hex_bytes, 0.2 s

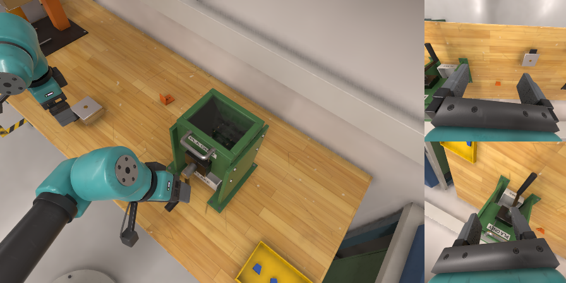R -54 559 195, 48 87 13, -87 46 15, 59. L -357 526 404, 0 100 0, -68 0 73, 94. Camera 879, 5 86 51, 100 -6 0

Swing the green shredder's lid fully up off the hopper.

75D80D8328D37296926DA800800800800800800000
